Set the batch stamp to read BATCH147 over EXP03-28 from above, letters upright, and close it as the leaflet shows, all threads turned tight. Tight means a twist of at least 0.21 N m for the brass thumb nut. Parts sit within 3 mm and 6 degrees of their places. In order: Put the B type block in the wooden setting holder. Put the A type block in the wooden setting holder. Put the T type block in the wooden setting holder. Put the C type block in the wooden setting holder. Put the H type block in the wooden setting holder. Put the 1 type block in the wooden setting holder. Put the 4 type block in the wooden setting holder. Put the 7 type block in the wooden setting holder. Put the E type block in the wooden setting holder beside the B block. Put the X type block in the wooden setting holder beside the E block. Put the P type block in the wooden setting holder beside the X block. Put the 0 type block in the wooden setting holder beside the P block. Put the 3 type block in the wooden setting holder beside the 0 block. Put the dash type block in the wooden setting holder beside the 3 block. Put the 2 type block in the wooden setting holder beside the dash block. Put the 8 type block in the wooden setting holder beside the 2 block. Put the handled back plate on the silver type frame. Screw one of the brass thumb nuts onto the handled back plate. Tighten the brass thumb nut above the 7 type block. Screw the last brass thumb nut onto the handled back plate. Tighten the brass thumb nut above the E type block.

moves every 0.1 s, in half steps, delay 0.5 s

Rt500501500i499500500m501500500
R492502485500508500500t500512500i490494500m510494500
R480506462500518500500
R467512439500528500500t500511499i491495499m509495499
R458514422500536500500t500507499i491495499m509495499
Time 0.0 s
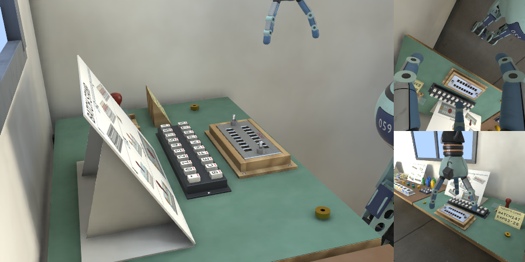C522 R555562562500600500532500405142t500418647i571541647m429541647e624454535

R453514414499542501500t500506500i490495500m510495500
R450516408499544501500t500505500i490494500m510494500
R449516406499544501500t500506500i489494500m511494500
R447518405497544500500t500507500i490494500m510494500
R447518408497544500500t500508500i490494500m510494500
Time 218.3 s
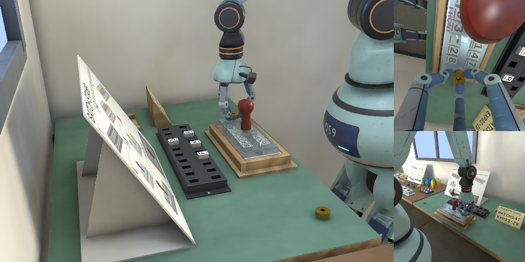C522 R518607535500600500403500522021t500479647i515509646m486509646e556466532

R503500500500606500500
R503500500500608500500
R504500499500610500500
R503500497500608500500
R503500497500608500500
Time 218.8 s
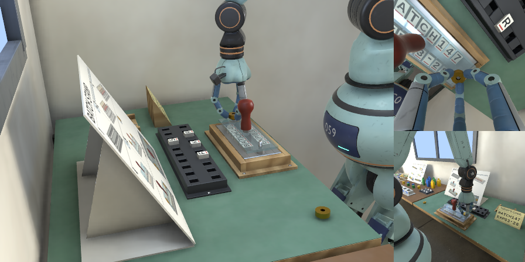C522 R519607536500600500460500591021t500480647i515509646m486509646e556466532

R501500499499608499500
R500500497499608499500
R500500497500602500500i484490490m512488492
R500500497500562500500
R500500497500520500500
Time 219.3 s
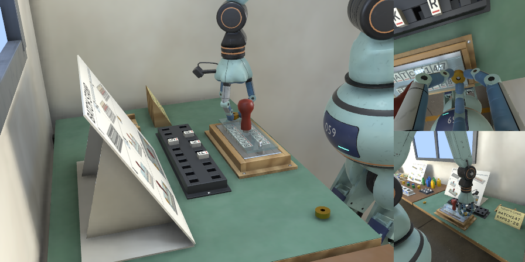C522 R519607536500600500565500576021t500480647i515509646m486509646e557466532

hold
hold
R500500500500494500500t500510496i488492494m509491495
R500500500500482500500t500504499i496497498m503497499
R500500500501448499500t500499500i501500500m499501500
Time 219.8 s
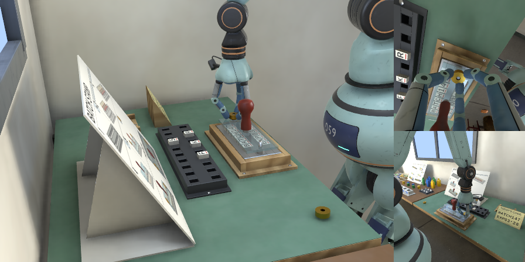C522 R519607535500600500600500508021t500480647i515509646m486509646e557466531

R499500501501416499500t500497500i503501500m498502500
R499500501500402500500t500495499i504502499m496503499
R499500501500400500500
R500500503500402500500t500498500i502501500
R499500501500402500500t500501500i503502500m498501500
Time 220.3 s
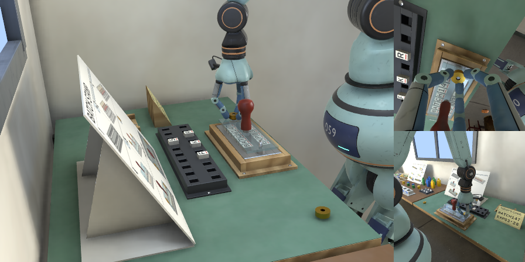C522 R519607535499600500599501513022t500479647i515509647m485509646e557466531

R499500501500402500500t500501500i502501501m498501501
R499500501500402500500
R497500500500400500500m498500501
R497500500500398500500
R497500500500400500500
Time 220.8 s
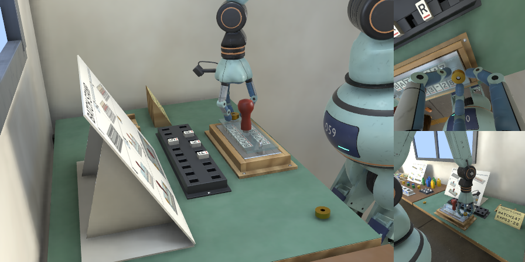C522 R519607536500600500545500589032t500474647i520511646m481512645e557466532

R497500500500400500500
R499500499500400500500
R499500499500400500500
R499500499500400500500
R499500499500402500500
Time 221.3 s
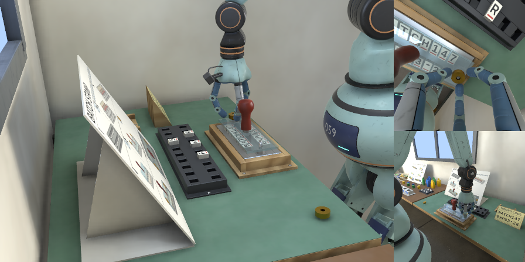C522 R519607536500600500463500593034t500475646i522512647m479512646e556466532

R500500497500402500500
R500500497500400500500
R500500497501400501500
R500500497501406501500
R501500499500444500500
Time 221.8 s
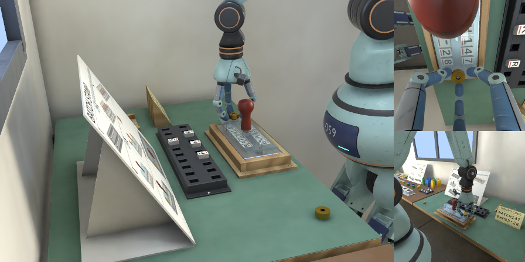C522 R518607536500600500403500523034t500475646i522512647m479512647e556466532

R500500500500480500500
hold
hold
Rt500505500i495497500m504498500
hold
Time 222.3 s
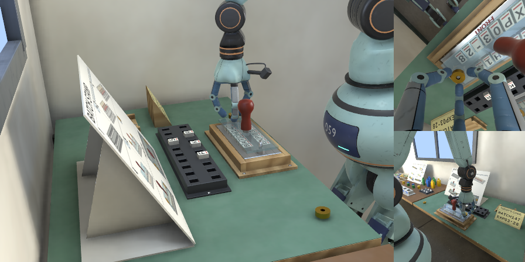C522 R518607535500600500423500436034t500475646i522512647m479512647e556466531

R500500500500504500500i495497500m504498500
R500500500500506500500t500499500i495497500m504498500
R500500500500514500500i495497500m504498500
R500500500499528499500i499500499m504497500
R499500501499558499500t500501500i497499499m501500500
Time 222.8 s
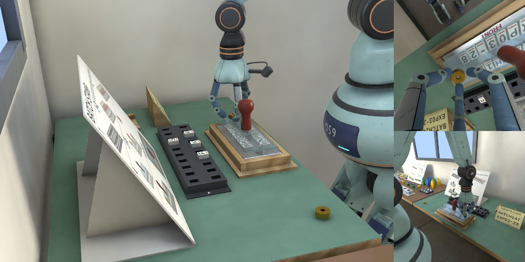C522 R518607535500600500429500430028t500477647i519511647m481511647e556466531

R498502504500586500500t500513495i484492492m513492493
R500502503500600500500t500522490i473486483m523486484
R500500503500602500500t500529484i464480471m531481474
R501500504500600500500
R503498503500600500500m529481476
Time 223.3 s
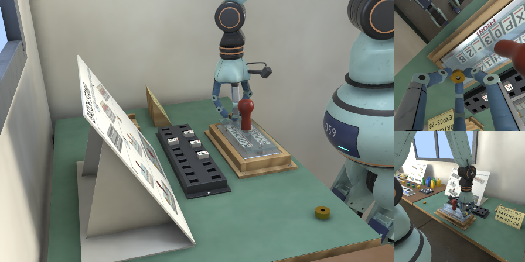C522 R518607535500600500417500444025t500476647i517509647m484509647e556466531

R501498501500602500500t500527484i466481473m528480477
R501498501500602500500
R501498501500602500500
R503498500500602500500
R503498500500602500500
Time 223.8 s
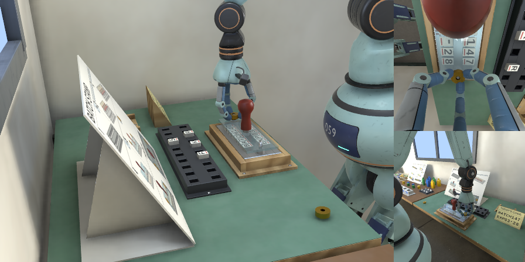C522 R518607536500600500409500542019t500479646i514508646m488509645e556466532

R503498500500602500500
R501498499500602500500
R501498499500594500500i467480473m527479477
R501498499500558500500
R500498500500520500500
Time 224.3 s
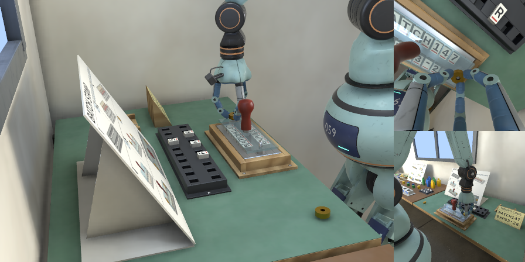C522 R519607536500600500474500597019t500479646i514508646m488509645e556466532

Rt500522489i473483480m522482483
Rt500521489i474484481m520482484
Rt500523487i471482478m523481481
Rt500526485i468480474m526479478
Rt500527484i467480473m527479476
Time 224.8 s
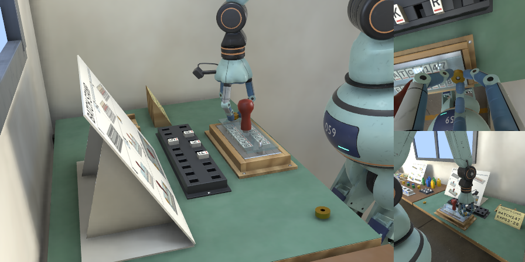C522 R519607536500600500547500588019t500479646i514508646m488509645e556466532

R500496500
Ri468480473
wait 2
R501498499500544500500
R500498497500582500500
R500498497500560500500t500523488i473482480m521481483
Rt500521490i475483482m519482485
Rt500524487i472482478m522480481
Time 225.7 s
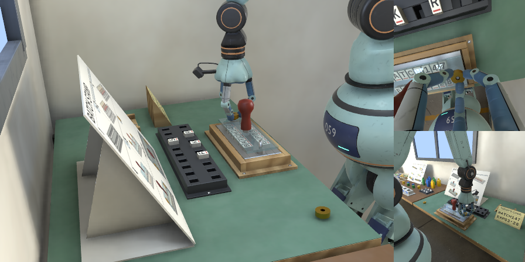C522 R519607536500600500547500589019t500479646i514508646m487508645e557466532

Rt500526485i468481474m525479478
R500498500500508500500t500528484i467480473m526478477
R499498499500544500500
R499498499500576500500
R499498499499556501500
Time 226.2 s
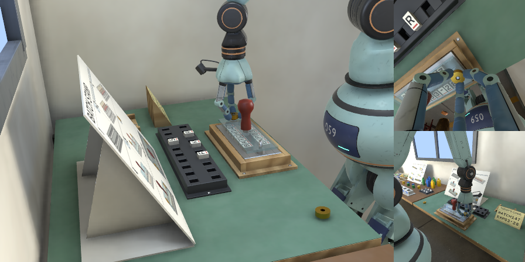C522 R519607536500600500578500563019t500479646i514508647m487509645e557466531

R499498499499522501500
Ri465483472m523475477
hold
R499498501500504500500
R497498500500522500500t501528484i465484473m522474478
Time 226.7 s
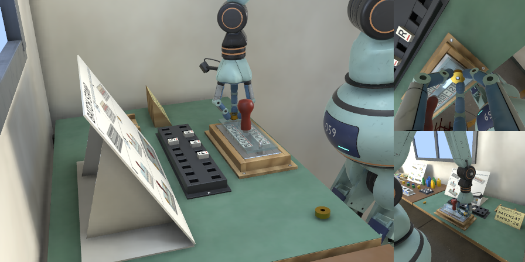C522 R520607535500600500593500537019t500479646i515506646m488509645e557466531

R497498500500536500500
R497496500500528500500
hold
Rt501528484i464485473m521472478
hold
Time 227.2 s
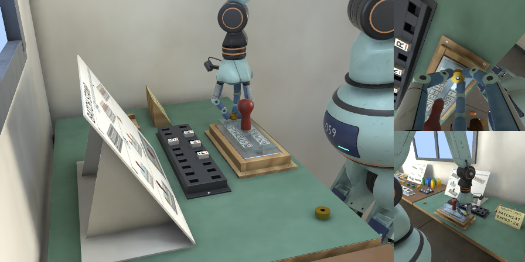C522 R520607535500600500596500527019t500479646i516505646m490510645e557466531

Rt501522489i472488482m519479483
R499498501500496500500t500508497i489496495m506493496
R499498501500484500500t500499500i501500500m499500500
R499498501500454500500t500497500i502501500m497501500
R499498501500424500500t500495500i503502500m496502500
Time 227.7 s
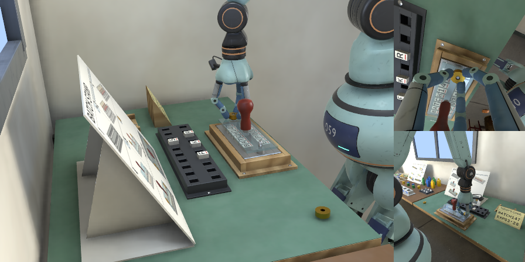C522 R520607535500600500600500509019t500479646i516505646m490510645e557466531

R499498501500410500500
R499500501500408500500t500499500i502500499
R500500503500408500500t500502499
R500500503500410500500t500503500i502500500m499500500
R499500501500410500500t500501500i503503500m496500500
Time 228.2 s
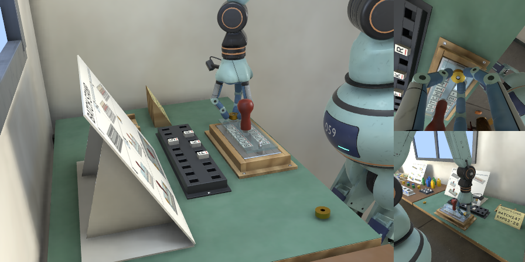C522 R519607535500600500597500526024t500477646i518507647m487512646e557466531

R499500501500414500500i502504500m495500501
R500500500500448500500m495500501
R500500500500482500500i500502500
hold
R500500500500500500500
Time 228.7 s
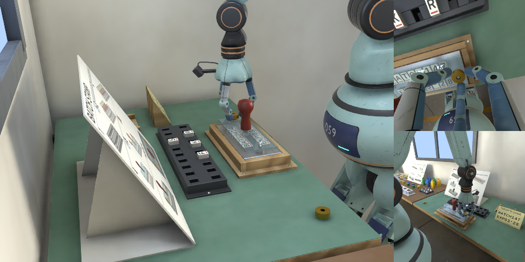C522 R519607536500600500535500594029t500476646i521508647m484513646e557466532

Rt500504500i495498500m504497500
hold
R500500500500502500500t500504500m504497500
Rt500499500i495498500m504497500
R500500500500506500500i495498500m504497500
R500500500500514500500i499500500m504497500
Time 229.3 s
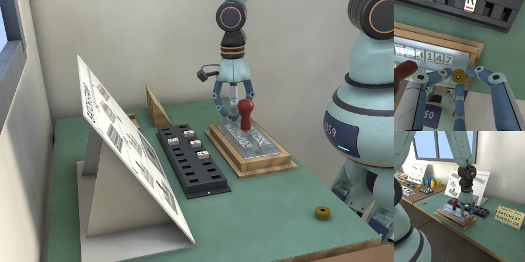C522 R519607536500600500503500600034t500475646i522512647m479513647e557466532

R500500500500526500500t500507498i493496496m507496496
R501500499500550500500t500518492i480489487m520489487
R501500499500566500500t500522490i474486483m524485483
R500500500500546500500
Ri472490483m521482484
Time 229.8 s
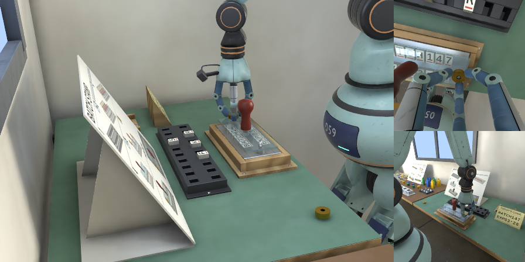C522 R519607536500600500506500600025t500477647i517510647m484509647e557466532

Rt500521489i468490480m523479481
Rt500524487i465489477m525477478
R500498500500508500500t500526485i464487474m527476475
R501498499500546500500i464487474
R501498499500578500500
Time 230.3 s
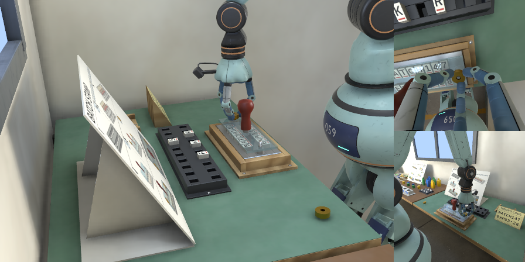C522 R519607536500600500544500590021t500480646i518505646m489511646e557466532

R501498499500558500500i467485475m524475476
Ri466486475m521472477
hold
Ri464488474m519471477
R497498500500506500500
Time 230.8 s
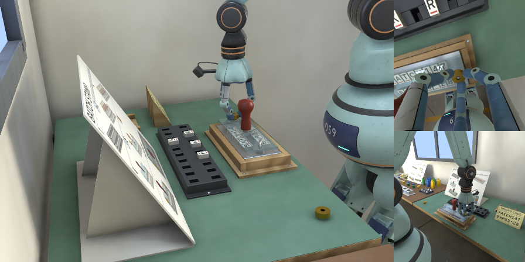C522 R519607536500600500564500577019t500480646i515508646m491512645e557466532

R499498499500524500500t501527484i464489475m519469477
R500498500499540499500
R500498500499530499500
Rt501527484i464490475m518468477
hold
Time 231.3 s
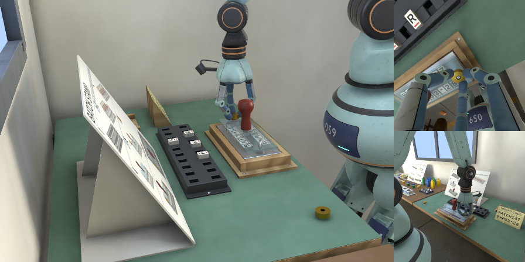C522 R520607536500600500576500565019t500480646i516506646m493513645e557466531

Rt501527484i464491475m517466476
Rt501521489i472489482m515473482
Rt500507497i489497496m506492496
R500496500t500499500i501501500m499501500
Rt500497500i502502500m497502500
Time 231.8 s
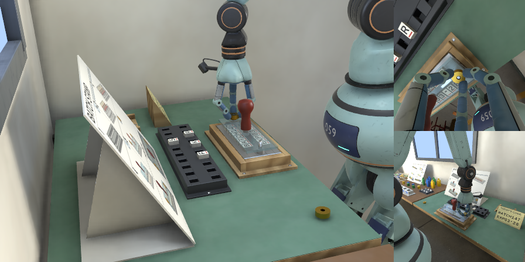C522 R519607535500600500587500550019t500480646i516507646m493513645e557466532

Rt500496500i503503500m495502500
Rt500493500i505506500m488503501
R500500500i505506500m486500501
Rt500499500i503504500m490498501
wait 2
R500502500m499499500
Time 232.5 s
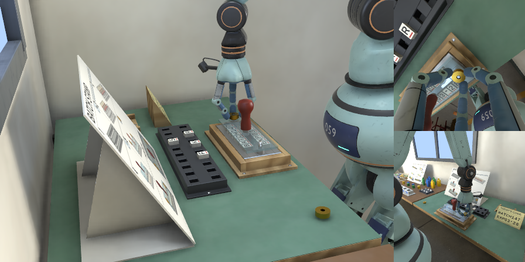C522 R519607535500600500587500549027t500475646i520508646m489516645e557466532

hold
hold
hold
R495482497t500497500i503502500m497501500
R485466492500496500500
